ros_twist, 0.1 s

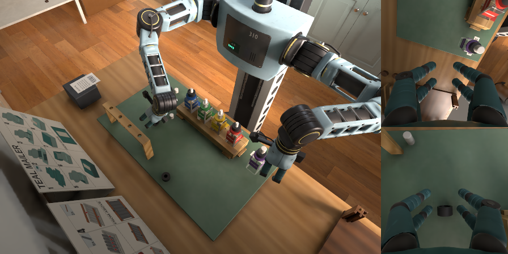R 491 -140 843, 0 -49 -87, -100 0 0, 49, tips 19 -32 131, 19 33 131, -19 33 131, -19 -33 131. L 429 365 1026, -1 0 -100, -95 -30 1, 30, tips 18 23 131, 19 -23 131, -19 -24 132, -19 23 131. Base. Camera 803 404 1659, -40 -40 -83, -71 70 1

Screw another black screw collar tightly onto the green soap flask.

right_twist: {linear: {x: 0.002, y: 0.010, z: 0.005}, angular: {x: -0.74, y: 0.01, z: 0.03}}
right_gripper: {position: 0.050}
right_thumb: {thumb_x: 0.000, thumb_y: 0.000, thumb_z: 0.000}
right_index: {index_x: 0.000, index_y: 0.000, index_z: 0.000}
right_middle: {middle_x: 0.000, middle_y: 0.000, middle_z: 0.000}
right_ring: {ring_x: 0.000, ring_y: 0.000, ring_z: 0.000}
left_twist: {linear: {x: 0.000, y: 0.000, z: 0.000}, angular: {x: 0.00, y: 0.00, z: 0.00}}
left_gripper: {position: 0.031}
left_thumb: {thumb_x: 0.000, thumb_y: 0.000, thumb_z: 0.000}
left_index: {index_x: 0.000, index_y: 0.000, index_z: 0.000}
left_middle: {middle_x: 0.000, middle_y: 0.000, middle_z: 0.000}
left_ring: {ring_x: 0.000, ring_y: 0.000, ring_z: 0.000}
cmd_vel: {linear: {x: 0.000, y: 0.000}, angular: {z: 0.00}}
